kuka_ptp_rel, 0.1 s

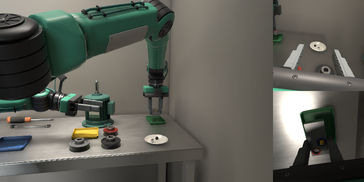R joints -63 131 19 58 137 -62 -16, 646 -642 53, 0 1 -100, 2 -100 -1, 36. L joints 67 -6 -87 78 -46 19 -68, 470 -381 133, -17 -98 -13, -99 17 0, 62. Torso joints 611. Camera -313 -396 327, 97 -16 -18, -16 -99 0

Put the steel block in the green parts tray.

R: PTP_REL {A1 -0.62, A2 0.47, A3 -0.76, A4 -0.35, A5 0.92, A6 0.68, A7 -0.44}
R: GRIP(0.0)
